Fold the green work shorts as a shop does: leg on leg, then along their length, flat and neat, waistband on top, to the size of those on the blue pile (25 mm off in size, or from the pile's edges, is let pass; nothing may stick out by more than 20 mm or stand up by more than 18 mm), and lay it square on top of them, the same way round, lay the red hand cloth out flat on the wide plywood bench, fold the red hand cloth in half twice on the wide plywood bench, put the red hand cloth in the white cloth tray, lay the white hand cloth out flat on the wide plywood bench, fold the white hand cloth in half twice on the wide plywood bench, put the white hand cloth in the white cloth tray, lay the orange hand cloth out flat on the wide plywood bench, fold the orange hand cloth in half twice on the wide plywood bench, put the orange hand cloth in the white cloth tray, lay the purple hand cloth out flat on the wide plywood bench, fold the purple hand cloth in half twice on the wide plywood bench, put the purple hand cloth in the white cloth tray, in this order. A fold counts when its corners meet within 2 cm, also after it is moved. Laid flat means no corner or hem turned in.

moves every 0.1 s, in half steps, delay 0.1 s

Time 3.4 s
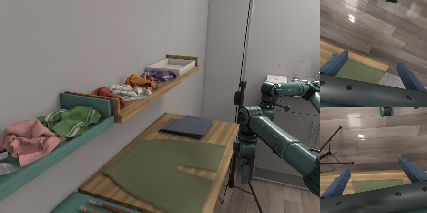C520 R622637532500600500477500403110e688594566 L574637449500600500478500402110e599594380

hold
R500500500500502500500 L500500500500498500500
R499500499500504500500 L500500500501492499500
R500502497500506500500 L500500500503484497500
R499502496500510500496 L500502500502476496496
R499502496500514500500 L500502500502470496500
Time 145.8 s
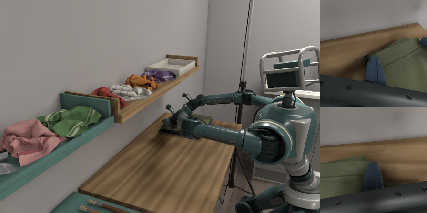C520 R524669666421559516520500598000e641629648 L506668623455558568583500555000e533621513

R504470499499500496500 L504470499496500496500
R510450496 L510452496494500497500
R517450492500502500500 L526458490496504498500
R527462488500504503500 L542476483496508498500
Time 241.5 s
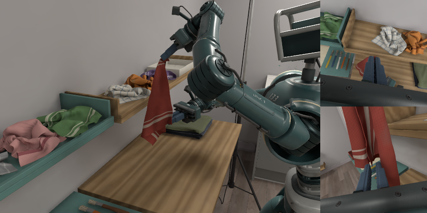C520 R506601481423518439438500579012e595607572 L501540479434567532544500590002e528538395

hold
hold
hold
hold
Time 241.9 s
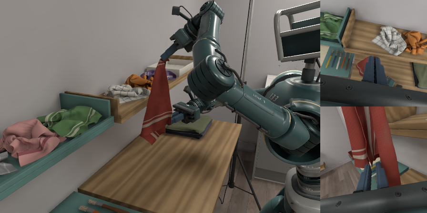C520 R506602481423518439438500579012e594606572 L501540479434567532544500590002e528538395

hold
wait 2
R494502497
R489504491
R489506488
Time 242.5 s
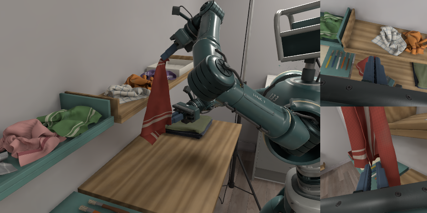C520 R505602480423518439438500579012e594606572 L502540479434567532544500590002e528538395

R490506490
hold
R499500499
hold
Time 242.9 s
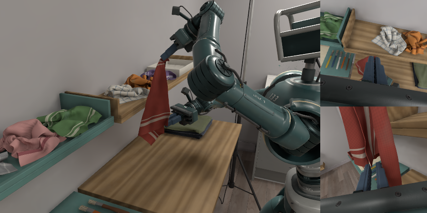C520 R503603479423518439438500579012e592607570 L501540479434567532544500590002e528538395

hold
hold
hold
hold
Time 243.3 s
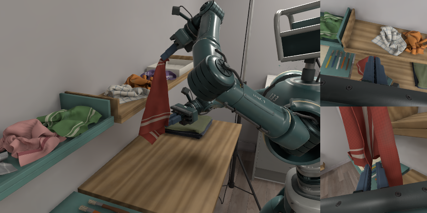C520 R503603479423518439438500579012e592607570 L501540479434567532544500590002e528538395

hold
R497498497
R496496493
R496496493
R497496494500500500494
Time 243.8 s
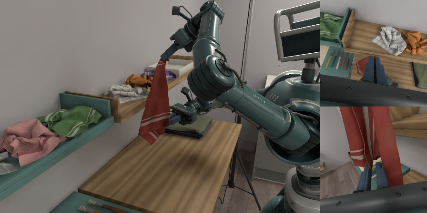C520 R503602478423518439438500578012e591607569 L501540479434567532544500590002e528538395

R500498497500500500494
R503500497500500500495
R503500497500500500495
hold
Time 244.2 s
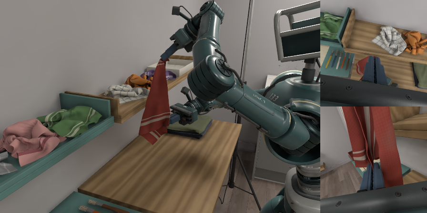C520 R503602477423518439438500578002e590607568 L501540479434567532544500590002e528538395

hold
hold
hold
hold
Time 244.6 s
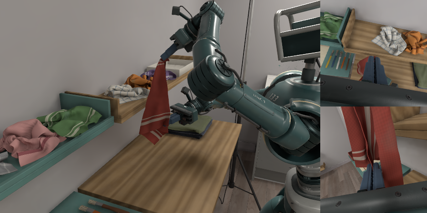C520 R503602477423517439438500578002e590608568 L501540479434567532544500590002e528538395

hold
hold
hold
hold
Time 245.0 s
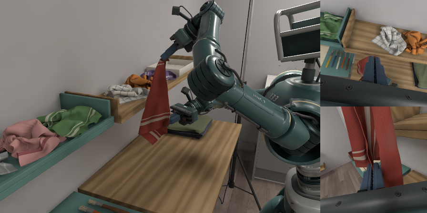C520 R503602477423518439438500578002e590608568 L501540479434567532544500590002e528538395

hold
hold
hold
hold
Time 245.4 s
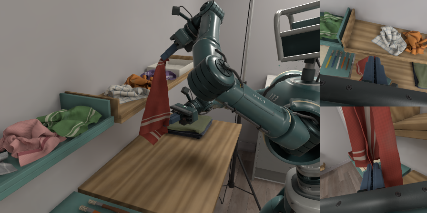C520 R503602477423518439438500578002e590608568 L501540479434567532544500590002e528538395

hold
R505498509506502500500 L501502499
R511496520511502503500 L501504499500502500500
R519494537518504505500 L502508496500506500500
R524492552527504505500 L503512494499510499500
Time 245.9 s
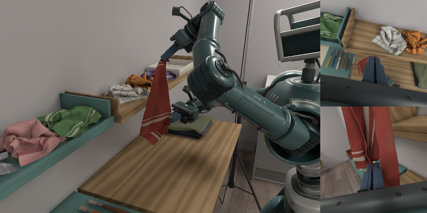C520 R505601480422520441439494579002e592606570 L502541478434567533545500589002e528538395

R528490559531506507500 L504514493499512499500
R528492559532506508500e537450539 L503516494499512499500
R526496555534506507500 L503520494499510499500
R524496552532506505500 L502524496499510496500
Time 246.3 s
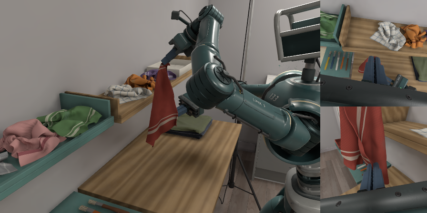C520 R511599493418528451444473578002e599597578 L502544477438568538552501585002e527541391

R521500546532504502500 L500526497499512496500
R520502545534502498500 L500528497497512497500
R520504542535502497500 L500532497497512497500
R520504539534502498500 L500536497497512497500
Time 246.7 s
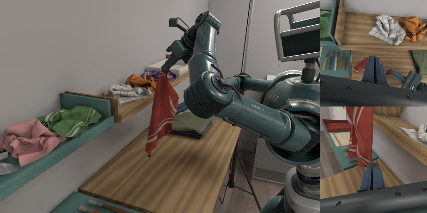C520 R516599503416539462446453570002e606588584 L503550476443571542560500580002e526546388

R517504539533504497500 L500540497497514497500e498520480
R516502537534504495500 L501544499497514497500
R517502536535502497500 L501546499499512496500
R517500536534502498500e514468506 L501546499497512497500
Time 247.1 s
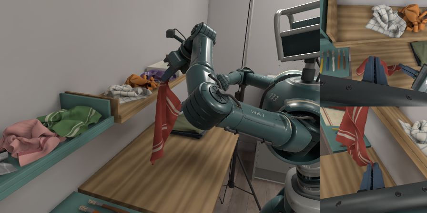C520 R520600512417549475446438557002e609581586 L503560476449573546567500574002e525551383

R517502536533500494500 L503548500496514496500
R517500536531500490500 L503552503496514496500
R517500536532498487500 L504558507497514497500
R519498535532498487500 L505560509497514497500
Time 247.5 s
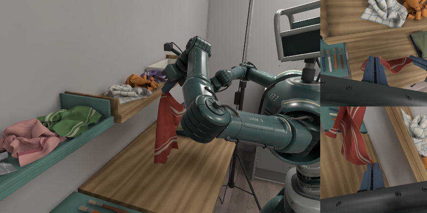C520 R524600520419558488443429540002e612574586 L503571476456575549574500567002e524557380

R519496535532498487500 L510564510497516497500
R519494535532498487500 L508568512496516498500
R517494533529498487500 L509568513496514498500
R515494530527498488500 L511566515497512497500e496524498
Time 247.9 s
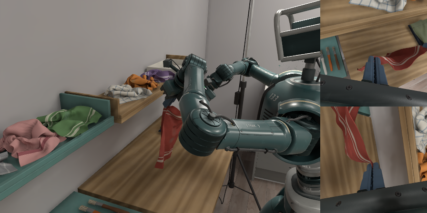C520 R528599528426567502435427521002e613568586 L505586479463577552582501558002e522564379

R511496523522498491500 L508550512497510497500e497514500
R507498513513498493500 L504530507499506499500
R503498506 L503516503
R500498500503500500500 L501506501500502500500
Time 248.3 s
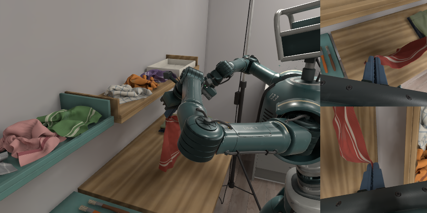C520 R530598532430571510430429511002e613565586 L506595481467579552585500553002e521568379

hold
hold
hold
hold
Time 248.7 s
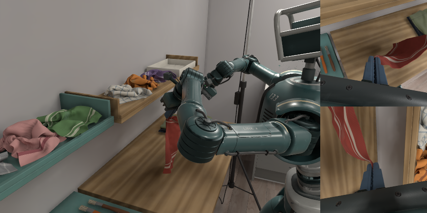C520 R530598532430571511430429510002e613565586 L506596481468579553585500552002e521568379

hold
hold
hold
hold
